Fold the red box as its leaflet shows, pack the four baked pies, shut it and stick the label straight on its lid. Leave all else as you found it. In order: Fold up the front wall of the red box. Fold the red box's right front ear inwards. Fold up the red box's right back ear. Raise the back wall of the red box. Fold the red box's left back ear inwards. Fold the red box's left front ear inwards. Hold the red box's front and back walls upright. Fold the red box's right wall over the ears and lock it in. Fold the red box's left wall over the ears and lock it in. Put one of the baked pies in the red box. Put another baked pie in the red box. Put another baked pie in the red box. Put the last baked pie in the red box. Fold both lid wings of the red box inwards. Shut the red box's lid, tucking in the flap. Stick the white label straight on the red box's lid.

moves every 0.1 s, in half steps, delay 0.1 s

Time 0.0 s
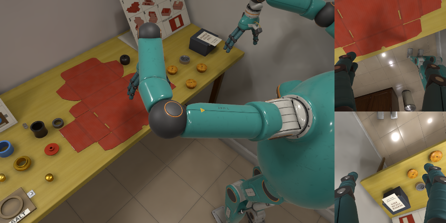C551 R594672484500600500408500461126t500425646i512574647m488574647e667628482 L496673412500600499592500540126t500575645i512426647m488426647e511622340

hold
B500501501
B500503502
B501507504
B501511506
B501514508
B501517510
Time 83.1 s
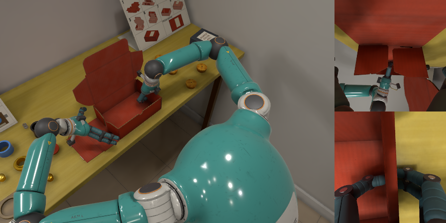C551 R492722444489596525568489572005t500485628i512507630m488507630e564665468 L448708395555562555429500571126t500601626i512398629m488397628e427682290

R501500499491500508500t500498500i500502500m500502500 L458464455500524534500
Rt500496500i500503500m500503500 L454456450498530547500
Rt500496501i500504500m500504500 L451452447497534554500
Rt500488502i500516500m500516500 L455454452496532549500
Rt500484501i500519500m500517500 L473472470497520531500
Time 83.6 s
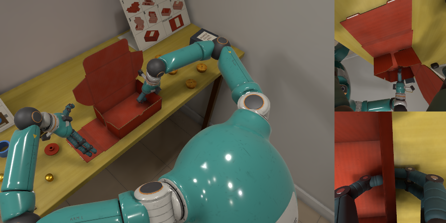C551 R492721444485597521568495573014t500480628i512511631m488511630e566665469 L435698381540581542454478586126t500601626i512398629m488397628e427672287

Rt500484501i500514500
Rt500487501
Rt500491501m500502500
Rt500494502
Rt500498502
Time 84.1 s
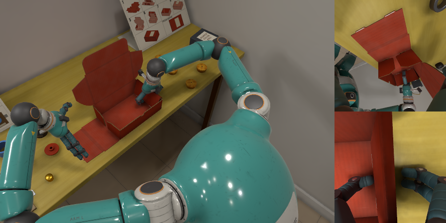C551 R492721444485597520568495573048t500462629i512527631m488527630e566665469 L433696379535585539461475589126t500601626i512398629m488397628e427668286

Rt500501503 L501500499
Rt500503502 L503498497
Rt500504502
Rt500504501
Rt500504501
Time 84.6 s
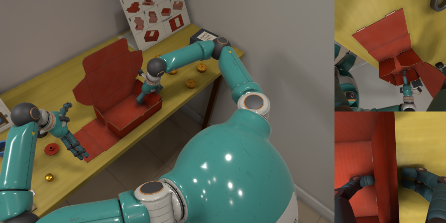C551 R492721444485597520568496573045t500465630i512527631m488527630e566665469 L434695378535585539461475589126t500601626i512398629m488397628e427668286

Rt500503501
Rt500503501
hold
hold
hold
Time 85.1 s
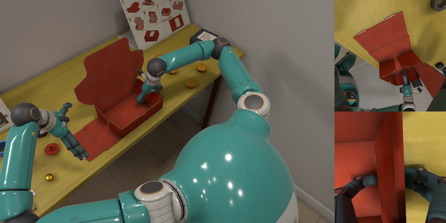C551 R492721444485597520568495573041t500469630i512527631m488527630e566665469 L434695378535585539461475589126t500601626i512398629m488397628e427668286

hold
R501504504510498510500
R501504504518496521500t500499501
R504504504523496526500
R504502504521496524500
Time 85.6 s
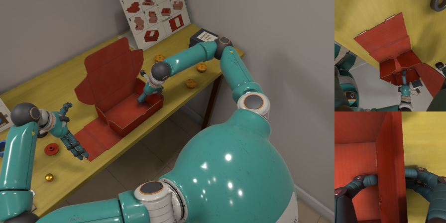C551 R492721444477594526568496573040t500470630i512527631m488527630e569665469 L434695378535585539461475589126t500601626i512398629m488397628e427668286

R503502503513496516500t500498501
hold
hold
Rt500497501i500496500m500496501
Rt500498500i500495500m500495500
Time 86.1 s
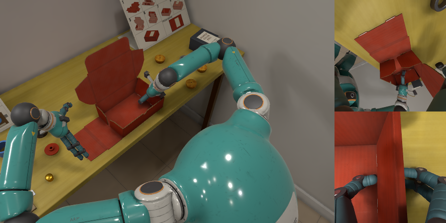C551 R492721445465587534566497575041t500469631i512527631m488527630e572666470 L434695378535585539461475589126t500601626i512398629m488397628e427668286

Ri500495500
Ri500495500m500495500
Ri500495500m500495500
Ri500495500m500495500
Ri500495500m500495500
